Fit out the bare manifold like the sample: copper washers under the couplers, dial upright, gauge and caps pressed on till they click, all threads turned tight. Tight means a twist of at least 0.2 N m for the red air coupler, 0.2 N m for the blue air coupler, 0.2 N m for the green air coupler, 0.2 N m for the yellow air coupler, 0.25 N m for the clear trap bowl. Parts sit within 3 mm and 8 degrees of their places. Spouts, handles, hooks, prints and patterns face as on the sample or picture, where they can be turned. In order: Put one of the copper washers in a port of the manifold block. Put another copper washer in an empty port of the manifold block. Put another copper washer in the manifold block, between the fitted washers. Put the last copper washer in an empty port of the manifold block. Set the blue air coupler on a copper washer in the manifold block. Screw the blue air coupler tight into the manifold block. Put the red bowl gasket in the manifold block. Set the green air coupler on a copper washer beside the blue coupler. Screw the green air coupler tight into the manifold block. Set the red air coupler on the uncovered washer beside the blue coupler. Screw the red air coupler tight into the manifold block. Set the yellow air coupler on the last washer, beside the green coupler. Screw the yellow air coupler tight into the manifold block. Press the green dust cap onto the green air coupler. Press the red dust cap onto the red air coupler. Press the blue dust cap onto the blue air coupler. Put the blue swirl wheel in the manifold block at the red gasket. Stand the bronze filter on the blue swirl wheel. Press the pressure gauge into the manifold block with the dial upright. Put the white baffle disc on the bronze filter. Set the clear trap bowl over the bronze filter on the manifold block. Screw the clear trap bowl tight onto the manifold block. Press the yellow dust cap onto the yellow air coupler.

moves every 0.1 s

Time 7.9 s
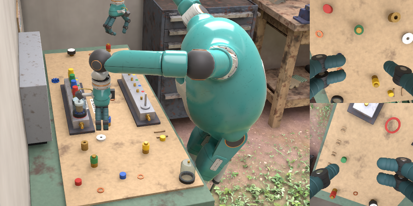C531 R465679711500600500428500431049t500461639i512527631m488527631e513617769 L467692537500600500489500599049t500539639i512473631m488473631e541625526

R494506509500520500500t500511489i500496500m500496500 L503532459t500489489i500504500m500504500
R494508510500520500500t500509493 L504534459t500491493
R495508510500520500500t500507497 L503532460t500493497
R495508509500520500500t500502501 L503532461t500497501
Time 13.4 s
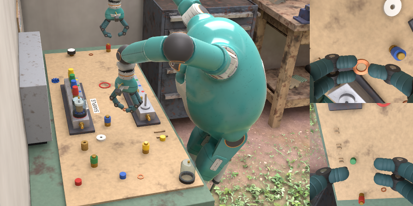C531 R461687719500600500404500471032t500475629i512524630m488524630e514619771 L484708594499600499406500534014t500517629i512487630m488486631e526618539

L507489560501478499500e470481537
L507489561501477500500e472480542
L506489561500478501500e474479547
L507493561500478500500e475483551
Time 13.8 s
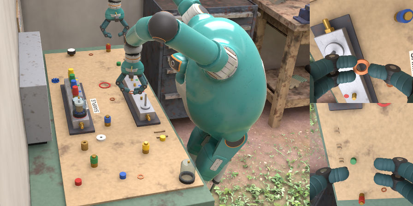C531 R461686719500600500404500471032t500475629i512524630m488524630e514619771 L488704621499600499400499503014t500517629i512487630m488486631e514609558

L506495560501478500500e480484553
L507502558501479500500
L505509550501483500500
L504518540501488500500
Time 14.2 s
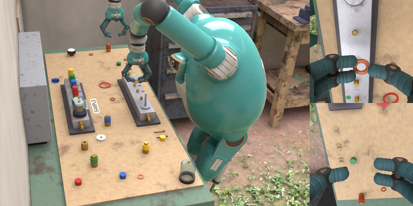C531 R461686719500600500404500471032t500475629i512524630m488524630e514619771 L492706644500600500403500475014t500517629i512487630m488486631e507605582

L502523524501493500500
L501522511
L501514504
L500505501
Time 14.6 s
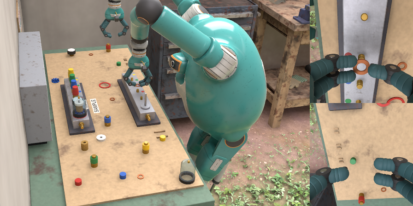C531 R461686719500600500404500471032t500475629i512524630m488524630e514619771 L493713649500600500404500471014t500517629i512487630m488486631e503608591

hold
L500500499
hold
hold
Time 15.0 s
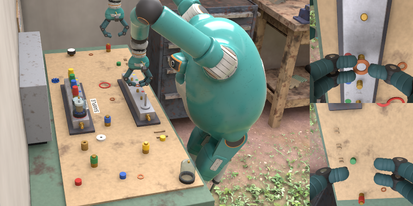C531 R461686719500600500404500471032t500475629i512524630m488524630e514619771 L493714649500600500404500471014t500517629i512487630m488486631e503608591

L500506500
L500512500
L500512500
L499509500
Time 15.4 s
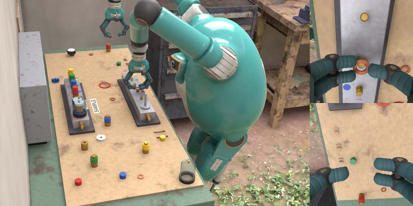C531 R461687719500600500404500471032t500475629i512524630m488524630e514619771 L493718649500600500404500471014t500517629i512487630m488486631e501610592

L500507500
L500507500
L500507500
L500507500
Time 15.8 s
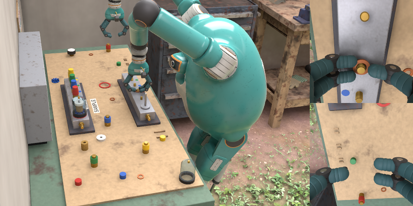C531 R461686719500600500404500471032t500475629i512524630m488524630e514619771 L493721649500600500404500471014t500517629i512487630m488486631e500612594

L500504500
hold
Lt500498500m500503498
hold
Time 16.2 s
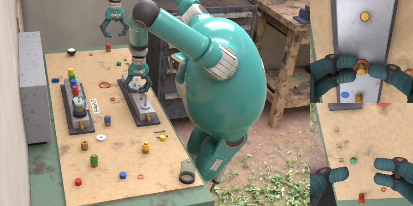C531 R461686719500600500404500471032t500475629i512524630m488524630e514619771 L493721649500600500404500471014t500517629i512487630m488486630e500612594

Lm500502499
Lt500499500i500501500m500501500
Lt500501499i500499500m500499500
Lt500502499i500497500m500497500
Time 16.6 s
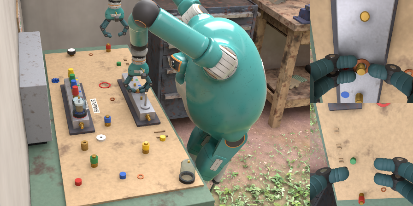C531 R461686719500600500404500471032t500475629i512524630m488524630e514619771 L493721649500600500404500471014t500517630i512487630m488486630e500612594

R500501498 Lt500504499i500496500m500496500
R501505490500496501500 Lt500503500i500494500m500495500
R502510478500492501500 L500499500
R503517464500488500500 L500489500t500505500i500493500m500494500
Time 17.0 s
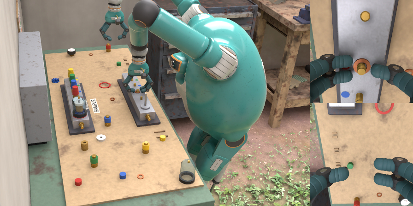C531 R461690712499600500407499464032t500475629i512524630m488524630e511619769 L493721649500600500404500471023t500521629i512481630m488481630e500612594

R505524453500484500500e472495468 L500476498
R505526447500482500500e470494461 L501462489
R505526446500482500500 L503454478500499500500
R506527445500482500500 L505462463499497499500
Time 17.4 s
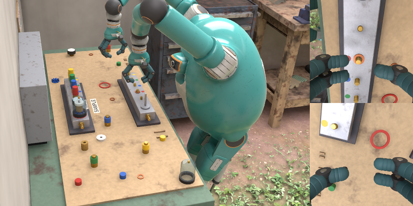C531 R463701689500600501420500440032t500475629i512524630m488524630e498617754 L493704642499600500405500470032t500525629i512476630m488476630e506605584

R506527445499482500500 L506473450499495499500
R505528445499481500500e474511451 L507488442500494500500e532495446
R505528446500481500500e478512450 L508498440500494500500e532503448
R505528448500482501500e481516450 L508505439500495500500e533509450
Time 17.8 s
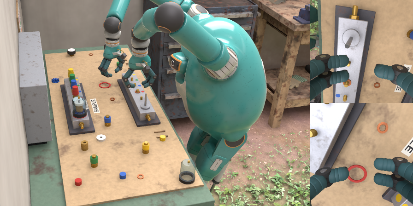C531 R464713665500600500440501420032t500475629i512524630m488524630e485622733 L495700617500600500408500462032t500526629i512476630m488476630e519602560

R505530453500483500500e484520454 L507510439500495499500e533517449
R503524464499488500500 L506510441499495500500e535527447
R502519477499493500500 L507511441499494500500e538534450
R501511490 L507511441499494500500e543536455
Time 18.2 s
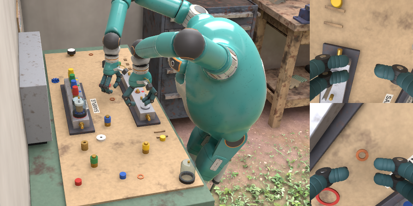C531 R465723651500600500453500412032t500475629i512524630m488524630e479630717 L496704590500600501411500455032t500526629i512476630m488476630e533614536

L507510441499495500500
L507511440499495500500
L507511440499494500500
L507511440500494500500
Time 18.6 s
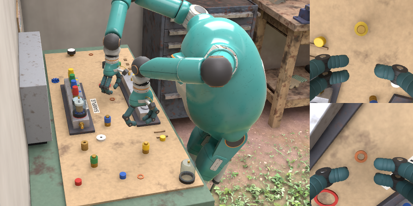C531 R465724651500600500453500412032t500475629i512524630m488524630e479630717 L498709567500600500414500448032t500526629i512476630m488476630e554628522

L506511440500494500500
L506512440499494500500
L506514440499495500500
L506517443499495500500
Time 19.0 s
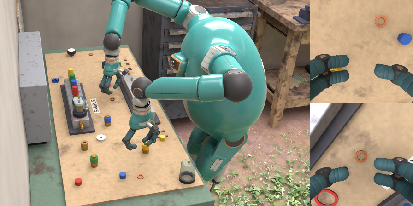C531 R465724651500600500453500412032t500475629i512524630m488524630e479630717 L500715538500600501420500441032t500526629i512476630m488476630e569637518

L506520449499495500500
L504521463499496500500
L502519479
L501512491
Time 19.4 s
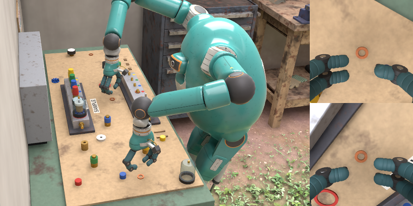C531 R465724651500600500453500412032t500475629i512524630m488524630e479630717 L501723523500600500422500437032t500526629i512476630m488476630e571639518

L500504498
hold
hold
hold
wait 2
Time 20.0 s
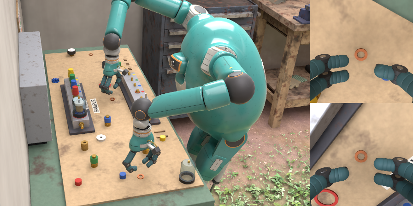C531 R465724651500600500453500412032t500475629i512524630m488524630e479630717 L501724523500600499422500437032t500526629i512476630m488476630e571638518

L500500501
hold
hold
hold
R500507500
